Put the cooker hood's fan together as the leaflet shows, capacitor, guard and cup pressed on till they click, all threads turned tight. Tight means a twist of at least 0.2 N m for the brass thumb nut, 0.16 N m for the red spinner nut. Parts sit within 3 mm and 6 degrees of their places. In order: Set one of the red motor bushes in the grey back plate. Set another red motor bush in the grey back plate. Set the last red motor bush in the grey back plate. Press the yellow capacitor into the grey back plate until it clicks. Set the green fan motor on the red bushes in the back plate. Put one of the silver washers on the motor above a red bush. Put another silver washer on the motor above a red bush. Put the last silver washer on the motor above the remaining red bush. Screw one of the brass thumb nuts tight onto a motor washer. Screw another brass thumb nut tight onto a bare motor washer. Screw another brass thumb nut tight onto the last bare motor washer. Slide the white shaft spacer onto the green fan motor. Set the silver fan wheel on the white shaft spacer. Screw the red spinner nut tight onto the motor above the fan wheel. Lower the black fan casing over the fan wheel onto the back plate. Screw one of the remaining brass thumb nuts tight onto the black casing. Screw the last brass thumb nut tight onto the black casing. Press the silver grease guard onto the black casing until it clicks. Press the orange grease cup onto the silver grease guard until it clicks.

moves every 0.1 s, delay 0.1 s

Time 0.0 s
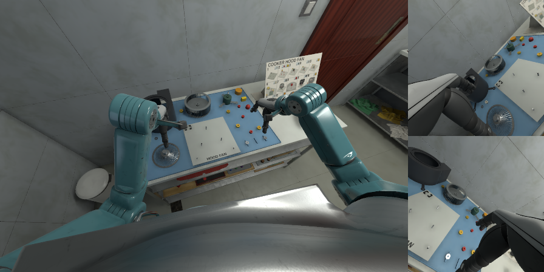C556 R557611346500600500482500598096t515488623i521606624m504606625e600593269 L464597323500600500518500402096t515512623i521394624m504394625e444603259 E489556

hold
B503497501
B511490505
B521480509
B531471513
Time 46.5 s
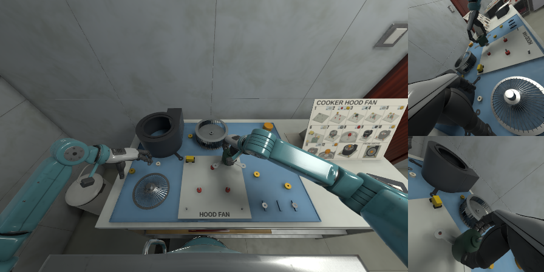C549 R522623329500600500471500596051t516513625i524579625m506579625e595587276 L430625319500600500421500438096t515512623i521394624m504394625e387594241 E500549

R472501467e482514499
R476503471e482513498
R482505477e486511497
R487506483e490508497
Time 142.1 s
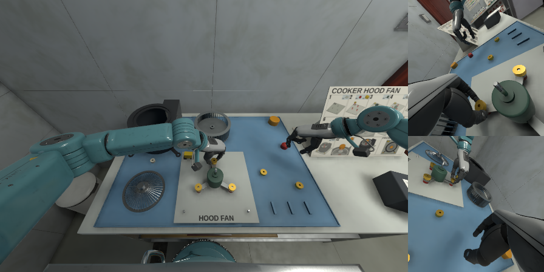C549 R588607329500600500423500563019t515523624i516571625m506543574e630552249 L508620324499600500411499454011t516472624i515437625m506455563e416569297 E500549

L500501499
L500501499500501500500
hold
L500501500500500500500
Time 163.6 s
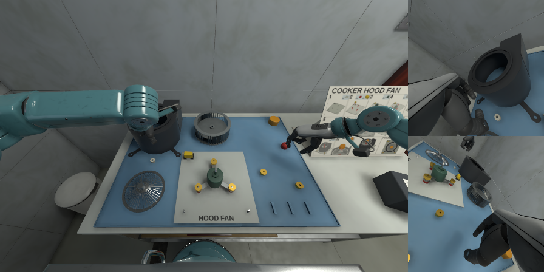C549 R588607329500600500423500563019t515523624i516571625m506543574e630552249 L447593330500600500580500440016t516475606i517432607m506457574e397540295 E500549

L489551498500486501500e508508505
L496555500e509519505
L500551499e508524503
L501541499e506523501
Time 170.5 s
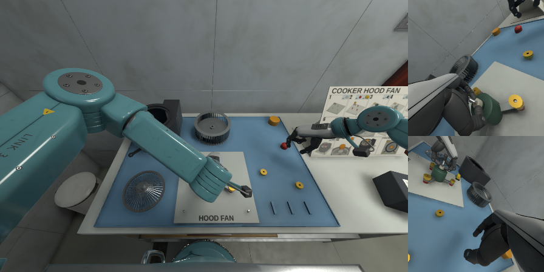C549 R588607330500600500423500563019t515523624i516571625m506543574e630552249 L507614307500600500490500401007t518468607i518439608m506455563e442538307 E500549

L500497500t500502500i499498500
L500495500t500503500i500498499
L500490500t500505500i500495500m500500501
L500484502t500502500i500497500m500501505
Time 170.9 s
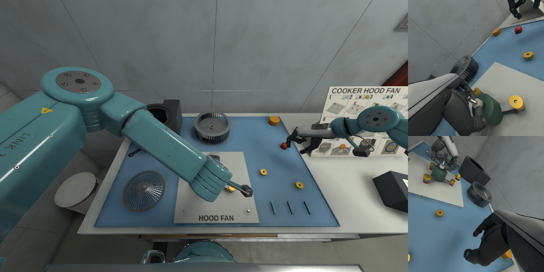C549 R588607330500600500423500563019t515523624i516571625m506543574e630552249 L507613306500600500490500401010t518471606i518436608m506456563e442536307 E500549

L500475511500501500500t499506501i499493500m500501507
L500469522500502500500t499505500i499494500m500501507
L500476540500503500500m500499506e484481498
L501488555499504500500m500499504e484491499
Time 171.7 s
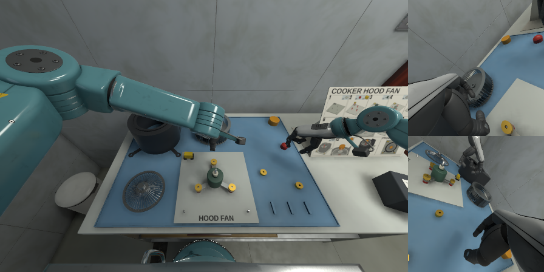C548 R588607330500600500423500563019t515523624i516571625m506543574e630552249 L508601340499600499480499402021t517478606i517428608m506456574e434531306 E500549

L501511562501505499500e513516502
L501514559500505500500e520518501
L501516551501505500500e523522500
L501518540501504499500e523523499
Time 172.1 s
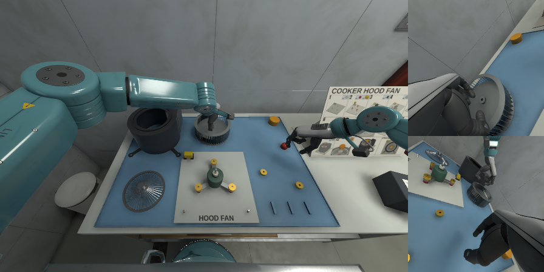C549 R588607329500600500423500563019t515523624i516571625m506543574e630552249 L508605365499600499473499404021t517478606i517428608m506456574e441538307 E500549

L500518524
L500515510
L501509502
hold
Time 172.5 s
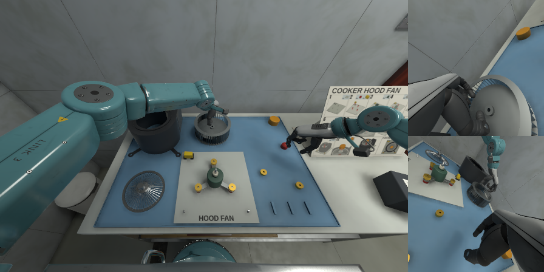C549 R588607329500600500423500563019t515523624i516571625m506543574e630552249 L508610374500600499470499404021t517478606i517428608m506456574e446543306 E500549

hold
hold
hold
L500505500
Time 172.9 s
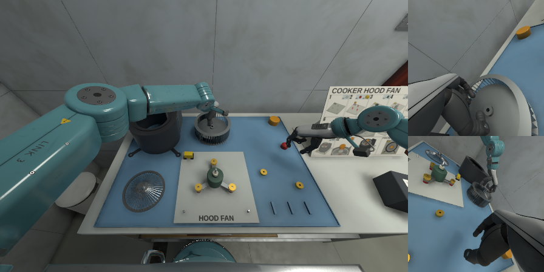C549 R588607329500600500423500563019t515523624i516571625m506543574e630552249 L508611374500600500470500405021t517478606i517428608m506456574e446544306 E500549

L500511500
L501518499e503517498
L501522499e503523496
L500522500e504523496
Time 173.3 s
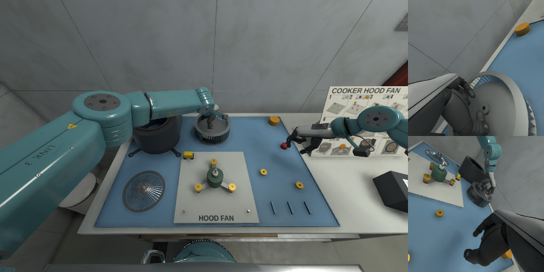C549 R588607329500600500423500563019t515523624i516571625m506543574e630552249 L509617374500600500470500405021t517478606i517428608m506456574e447548306 E500549

L500518500e504518496
L500512500e502513497
L500507500e501509498
hold
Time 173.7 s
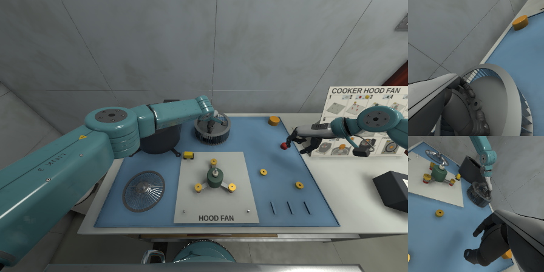C548 R588607329500600500423500563019t515523624i516571625m506543574e630552249 L509624374500600500470500404021t517478606i517428608m506456574e449556304 E500549

L500502500
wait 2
Lt500497500i500502501
Lt500495500i500505501
hold
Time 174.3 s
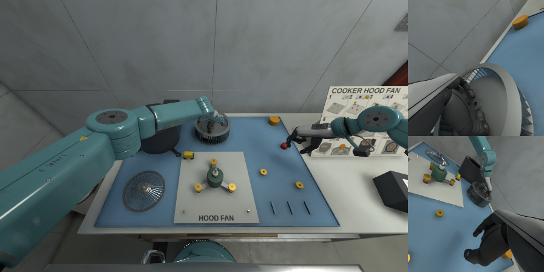C548 R588607329500600500423500563019t515523624i516571625m506543574e630552249 L509624374501600500470500404019t517477607i517429607m506456574e449557304 E500549

Lt500497500i500505500
Lt500498500i500505500
Lt500503500i501505500
Li501505500
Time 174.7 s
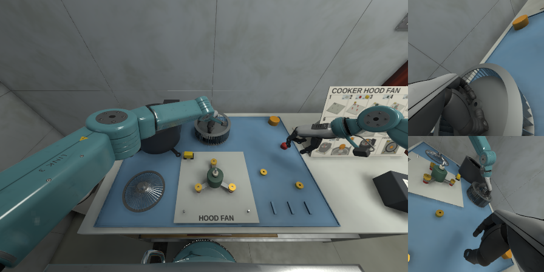C548 R588607329500600500423500563019t515523624i516571625m506543574e630552249 L509624374500600500470500404012t517473607i518436607m506456574e449557304 E500549

Li501505500
Li500504501
Li500502501
Lt500495499i500502499m500500499
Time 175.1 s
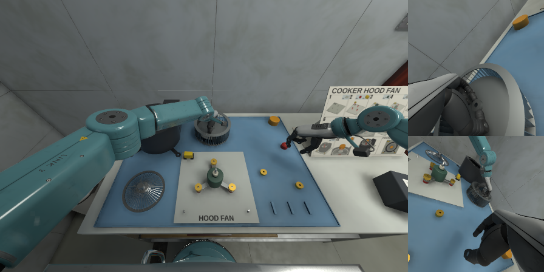C548 R588607329500600500423500563019t515523624i516571625m506543574e630552249 L509624374500600500470500404013t517477607i518441608m506456574e449557304 E500549

Lt501491497i501506496m500500497
Lt501488496i502509495
Li502510494m500500497
Lt500492496m500500497
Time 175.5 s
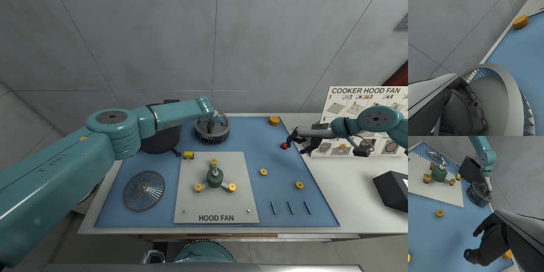C548 R588607330500600500423500563019t515523624i516571625m506543574e630552249 L509624374501600500470500405010t518472607i519440608m506456571e449557304 E500549

Lm500500497
L499502500m500500497
L500500500500500500500
L500498500m500500497
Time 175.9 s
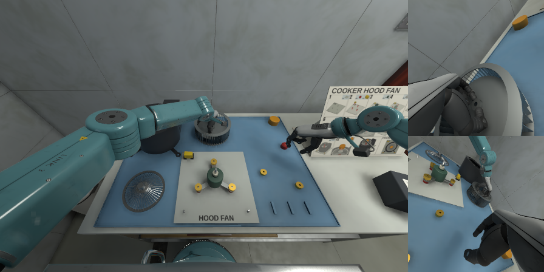C548 R588607330500600500423500563019t515523624i516571625m506543574e630552249 L509624374501600500470500405009t518471607i518439608m507456567e448557304 E500549

L499494499
L499485496500500501500m500500497e491498502
L500477492
L501473482
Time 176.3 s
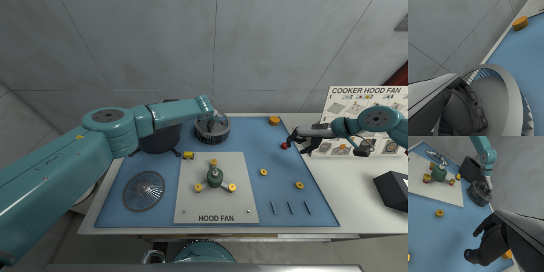C549 R588607329500600500423500563019t515523624i516571625m506543574e630552249 L509620373500600500470500405009t518471607i518438608m507456564e445555304 E500549

L500469473i503513493m500499499
L500470464
L500472459
L500475456499500500500e480485501
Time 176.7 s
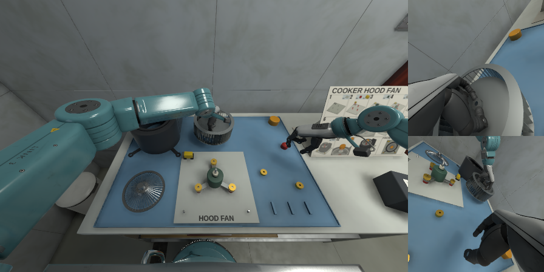C549 R588607329500600500423500563019t515523624i516571625m506543574e630552249 L508609363500600501470501405009t518471607i520439609m507455563e436551306 E500549

L500477455e484485500
L500480453e488488500
L501482452e492490500
L500485452e495492500
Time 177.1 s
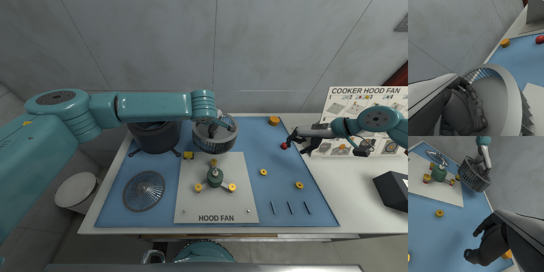C549 R588607330500600500423500563019t515523624i516571625m506543574e630552249 L508600344500600501470501405009t518471607i520439609m507455563e429545306 E500549

L500487451e499493500
L500491451e502496501
L501496452e506499501
L500504457e508503501
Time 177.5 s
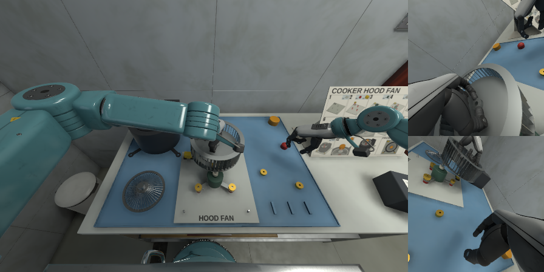C549 R588607329500600500423500563019t515523624i516571625m506543574e630552249 L508594320500600501470501405009t518471607i520439609m507455563e428543306 E500549

L500511464499500501500
L500517477
L500518488
L500514495
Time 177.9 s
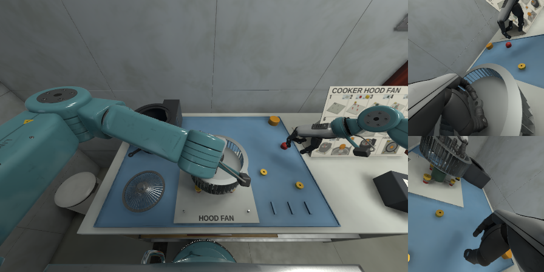C549 R588607329500600500423500563019t515523624i516571625m506543574e630552249 L508599307499600500470500405009t518471607i520439609m507455563e431547306 E500549

L500509498
hold
hold
hold
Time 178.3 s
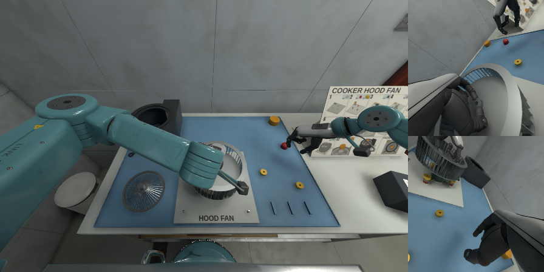C549 R588607329500600500423500563019t515523624i516571625m506543574e630552249 L508603306499600500470500405009t518471607i520439609m507455563e431549306 E500549

L500500500501500499500
L499502501503500496500
L499503501503500496500
L499504500501500497500
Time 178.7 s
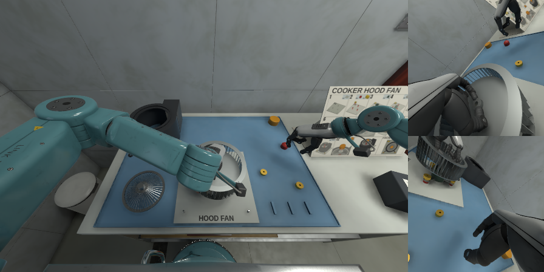C549 R588607329500600500423500563019t515523624i516571625m506543574e630552249 L508604307503600502470503405009t518471607i520439609m507455563e430550305 E500549

L499505500
L500505500
L500505500
L500505499
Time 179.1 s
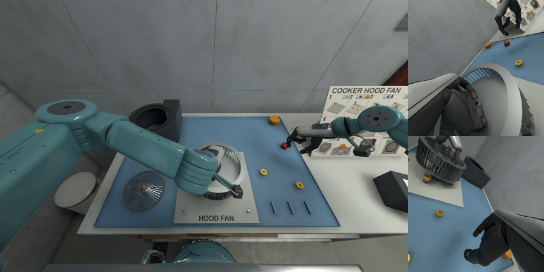C549 R588607329500600500423500563019t515523624i516571625m506543574e630552249 L508606307504600503470504405009t518471607i520439609m507455563e429551305 E500549

L500505500
L500505500
L500505500
L500504500
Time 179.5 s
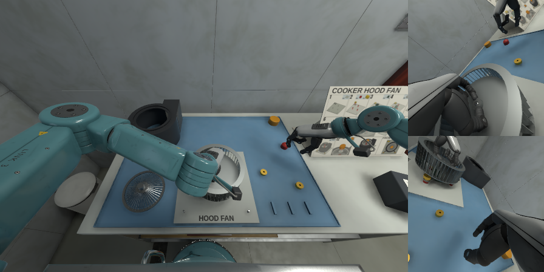C549 R588607329500600500423500563019t515523624i516571625m506543574e630552249 L508609307504600503470504405009t518471607i520439609m507455563e429554305 E500549

L500504500e502499500
L500505499
L500504500
hold
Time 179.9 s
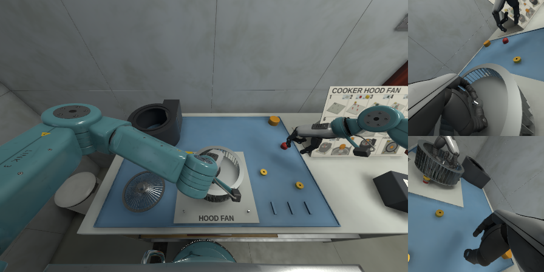C548 R588607329500600500423500563019t515523624i516571625m506543574e630552249 L508611307504600503470504405009t518471607i520439609m507455563e429554305 E500549

hold
Ri500501501
Rt500493502i501509502m499501510
Rt500481502i502520501m498510530
Rt500472500i505528499m498538546
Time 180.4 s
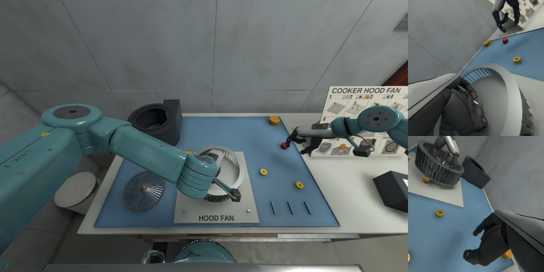C548 R588607329500600500423500563033t515515626i516581627m506544588e630552249 L508611307504600503470504405009t518471607i520438609m507455563e429554305 E500549

Rt500473497i506525497m500552539
Ri506514497m502549519
Rm502530503
hold
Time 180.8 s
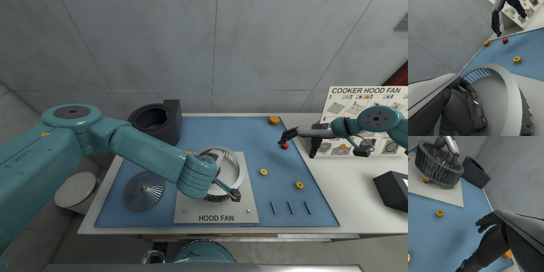C548 R588607329500600500423500563096t515489623i523605624m506601626e630552249 L508611307504600503470504405009t518471607i520438609m507455563e429554305 E500549

hold
hold
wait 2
R502499505t500507501i500494501m500498500 L500500500t500496498i501511493
R504499513t500512501i500488501m500492500 L500501500t500498499i500504498
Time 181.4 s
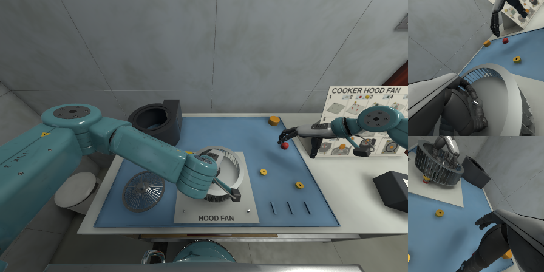C548 R588607329500600500423500563096t515488623i524606624m506606625e630552249 L508611307504600503470504405009t518471607i520438609m507455563e429554305 E500549

R507507525t500515501i500485501m500488500 L500500500t500501500i500499500
R510516534500499500500t500513500i500488500m500488500 L500499500
R510522535t500513500i500488500m500488500 L500498501t500503500i500498500
R509523530t500513500i500488500m500488500 L500495500t500503500i500498500
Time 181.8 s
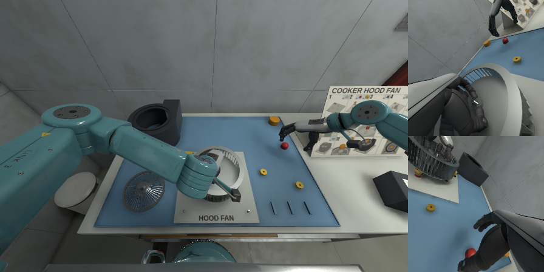C549 R591611341500600499422500563070t515505624i524588625m506593625e624560260 L508611307504600503470504405011t518472607i520437609m507455563e429554305 E500549

R506519519t500507500i500489500m500488500 L499490500t499505499i499494499m500500501
R503513510501500499500t500505500i500495500m501488500 L497486501500501500500t499506500i498492499m500501505
R501507504t500503500i500496500m501495500 L484480505500504501500t499503499i498494499m500500506
Rt500503500i500498500m500496500 L469476509500507501500i498497500m500500506e459476495
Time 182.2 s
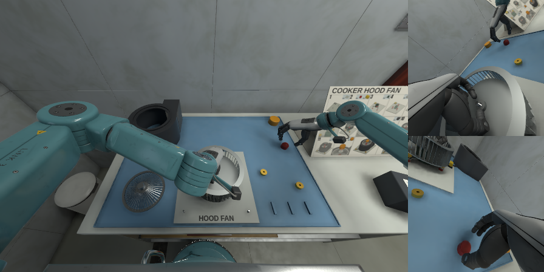C549 R594618348500600500422500563048t515514624i524577625m506579625e620563265 L507607307504600503470504405019t518477607i519431608m507456564e428552305 E500549

Rt500503500 L456475513499509501500m500500506
Rt501507499i500496499m500495499 L449478516499511501500i499500500m500501505
Rt500501500i501500500m500499500 L446480517499512501500
Ri500501500 L445482517499512501500e435480459
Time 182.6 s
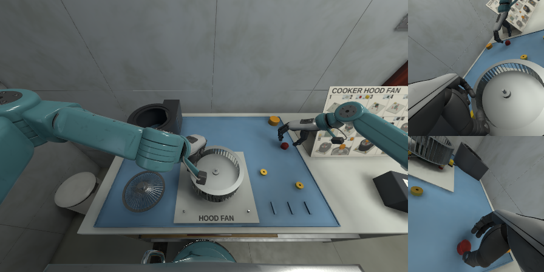C549 R594619348500600500422500563040t515519624i524574625m506575625e620564265 L490597313503600502457503410021t517478606i517428608m507456573e405542299 E500549

L445484517499512501500e444483455
Rt500499500 L445486517500512501500m500500501e453488453
L444488517500513501500
L443489518500513501500
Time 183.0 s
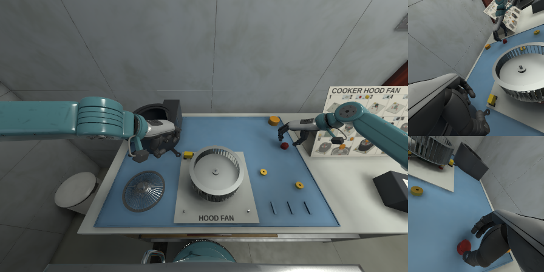C549 R594619348500600500422500563041t515518624i524575625m506574625e620564265 L463589321502600501440502420021t517478606i517428608m507457574e376535276 E500549

L443491518500513502500
L445494517500512502500
L452498514499511501500
L461503511499509501500
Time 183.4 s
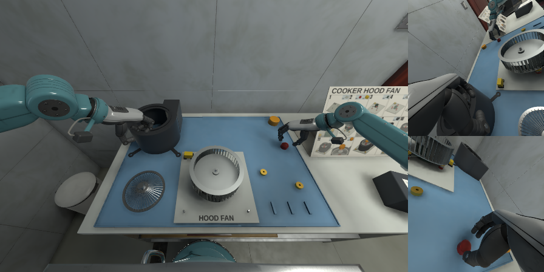C549 R594619348500600500422500563041t515518624i524575625m506574625e620564265 L442586328501600500428501431021t517478606i517428608m506457574e369535264 E500549

L475507507500506501500
L487508504500504501500
L495505502
L499502500500500501500
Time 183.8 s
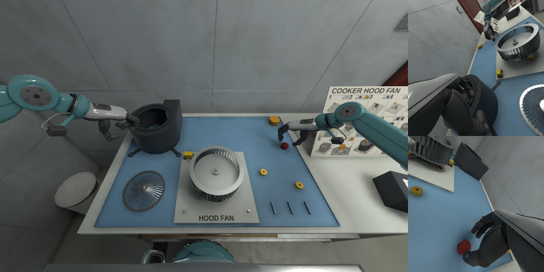C549 R594619348500600500422500563041t515518624i524575625m506574625e620564265 L430588331500600500422500438021t517478606i517428608m506457574e368537260 E500549

hold
hold
R501504500
R501508500
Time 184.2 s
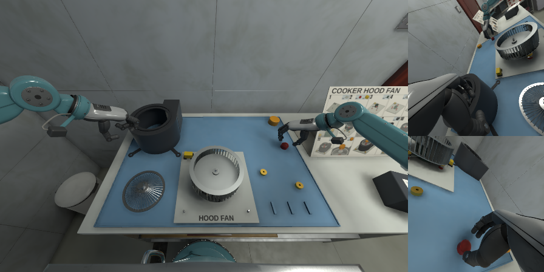C549 R594619348500600500422500563041t515518624i524575625m506574625e620564265 L430589331500600500421499438021t517478606i517428608m506457574e368537260 E500549

R500512500
R500513500t500503500i500498500m500497500
R501513500t500505500i500496500m500495500
R500511500i500496500m500495500
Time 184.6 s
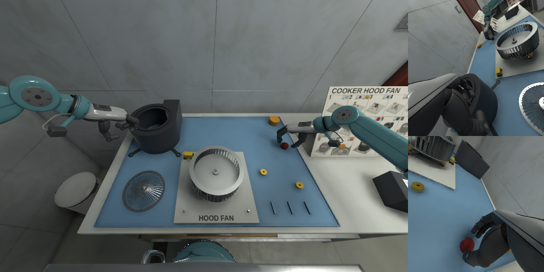C549 R594624348500600500422500563039t515520624i524574625m506573625e618566266 L430589331499600500422499438021t517478606i517428608m506457574e368537260 E500549

R500507500t500504500i500496500m500495500
R500504500t500504500i500496500m500495500
R500503500i500496500m500495500
Rt500504500i500496500m500495500
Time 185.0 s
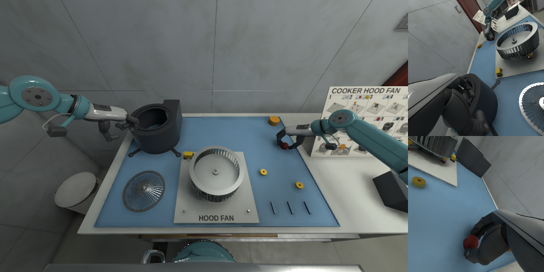C549 R594626349500600500422500563029t515524624i524569625m506567625e618567266 L430589331499600500422499438021t517478606i517428608m506457574e368537260 E500549

R500501500t500499500i500496500m500500499
Rt500501500i500501500m500499500
Rt500507499i500499500m500497499
Rt501513497i499496499m500494498
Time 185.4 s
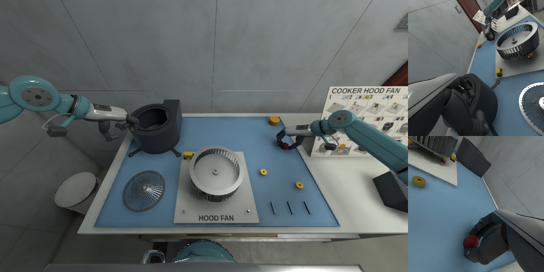C549 R594627349500600500422500563026t515524625i524567625m506565625e618567266 L430589331499600500422499438021t517478606i517428608m506457574e368537260 E500549

Ri499495499m500494498
Rt501511497i499494498m500493497
R500499500t501511497i499493498
R499493500500499500500
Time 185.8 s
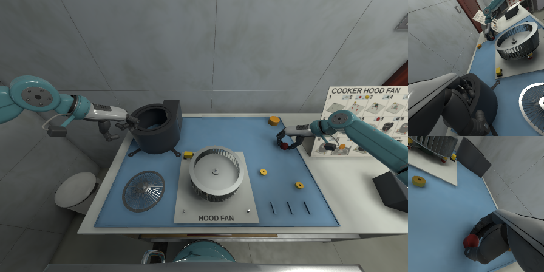C549 R594627349500600500422500563023t515527624i523566625m507564625e618567266 L430589331499600500422499438021t517478606i517428608m506457574e368537260 E500549

R495484499500498500500t501512497m499493498
R478477495500493500500
R461474492500488500500
R454480490500485500500e498495508
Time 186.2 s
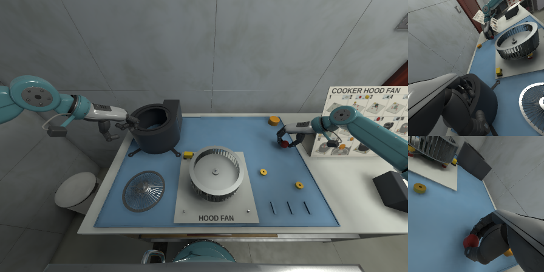C548 R587620347500600500418500557023t516527624i523566625m506563625e618565266 L430589331499600500422499438021t517478606i517428608m506457574e367537260 E500549

R456488490500486501500
R469497493500490501500t500514497
R482504496499494500500
R492505498499497500500
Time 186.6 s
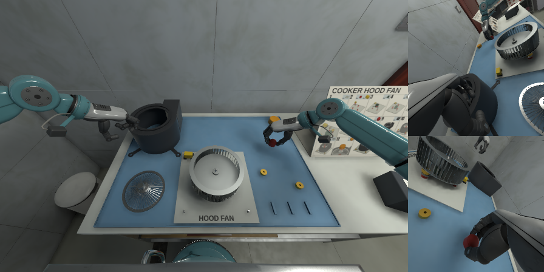C549 R572615344500600500409500541023t515527624i523566625m506563625e617565269 L430588331499600500422499438021t517478606i517428608m506457574e368537260 E500549

hold
hold
hold
B497502500
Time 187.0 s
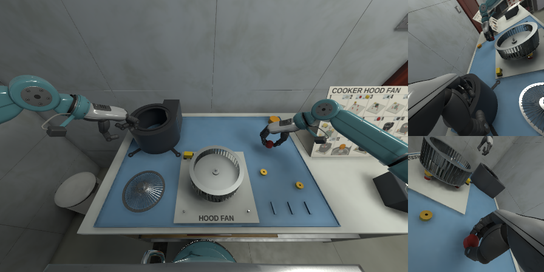C549 R570616343500600500408500540023t515527624i523566625m506563625e616565270 L430588331499600500422499438021t517478606i517428608m506457574e368537260 E500549

B488510500
B476519500
R498497498501500500500 B465527500
B459532500
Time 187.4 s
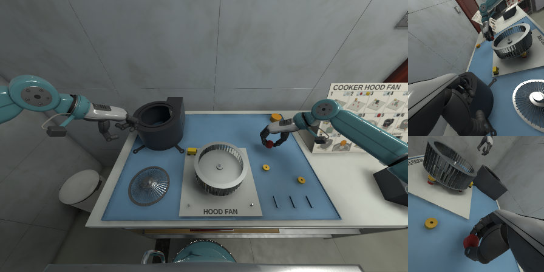C549 R570616343500600500408500540023t515527624i523566625m506563625e616565269 L430588331499600500422499438021t517478606i517428608m506457574e368537260 E500549

B458534500
B462531500
B469525500
B480516500
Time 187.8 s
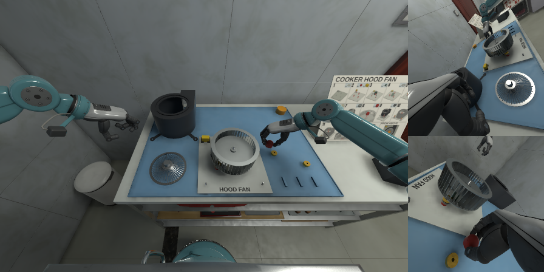C548 R571616344500600500408500540023t515527624i523566625m506563625e617565270 L430588331500600500422500438021t517478606i517428608m506457574e368537261 E500549

B492506500
hold
hold
hold
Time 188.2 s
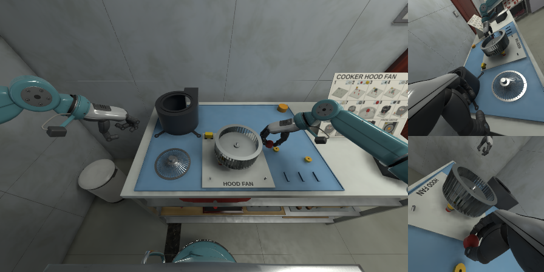C549 R570616343500600500408500540023t515527624i523566625m506563625e616565269 L430588331499600500421499438021t517478606i517428608m506457574e367537260 E500549

R499499499
hold
hold
hold
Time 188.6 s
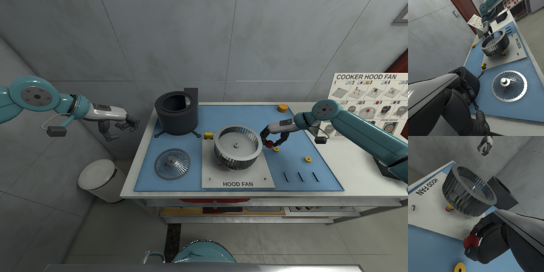C549 R570616343500600500408500540023t515527624i523566625m506563625e616565270 L430588331499600500422499438021t517478606i517428608m506457574e368537260 E500549

hold
R500494500
R499486500
R496473499500499500500
R490462498500497500500
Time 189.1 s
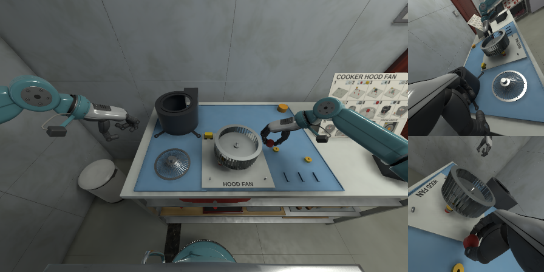C549 R570614343500600500408500540023t515527624i523566625m506563625e617564270 L430588331499600500422499438021t517478606i517428608m506457574e368537260 E500549

R479456495500493500500
R468458492500490500500
R458467490500487500500
R451478489499484500500
